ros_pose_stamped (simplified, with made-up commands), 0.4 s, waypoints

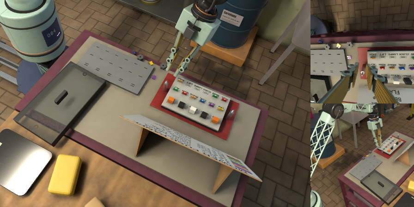R 870 -93 981, -14 -30 -94, 98 -18 -9, 26. Base. Camera 1022 -716 1800, -16 47 -87, 89 44 8
pose: {position: {x: 0.8700, y: -0.0926, z: 0.9812}, orientation: {x: 0.753, y: 0.635, z: -0.156, w: 0.071}}
gripper: {position: 0.0257}
base: {forward: 0.0000, left: 0.0000, turn_left: 0.000}

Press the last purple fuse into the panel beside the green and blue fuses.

pose: {position: {x: 0.8376, y: -0.0969, z: 0.9807}, orientation: {x: 0.923, y: 0.377, z: -0.068, w: 0.046}}
base: {forward: 0.0001, left: 0.0000, turn_left: 0.000}
